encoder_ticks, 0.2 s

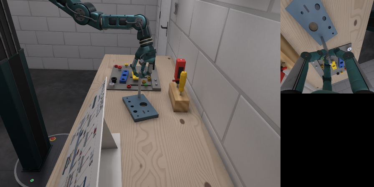R joints 16 52 41 -13 -71 -149, 619 -160 160, -18 18 -97, -68 69 25, 9, tips 0 -12 152, 11 7 152, -11 6 152. Torso joints 831. Base. Camera 566 -1008 547, 6 86 -51, 100 -4 4
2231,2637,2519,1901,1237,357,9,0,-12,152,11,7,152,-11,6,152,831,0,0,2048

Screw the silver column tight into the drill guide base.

2227,2646,2502,1798,1141,692,0,0,1,146,-4,-2,143,6,-3,142,831,0,0,2048
